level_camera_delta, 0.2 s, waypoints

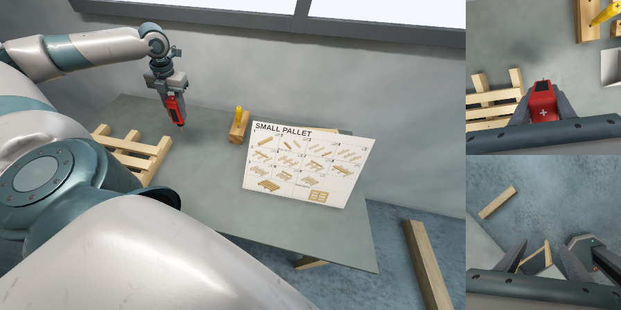R 718 398 -122, 0 100 0, -86 0 -52, 76. L -216 472 541, 0 100 0, 97 0 -24, 42. Base. Head 37 54. Camera 730, 0 81 59, 100 0 0

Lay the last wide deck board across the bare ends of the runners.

R501501499 L501498499500500500490 B503506511
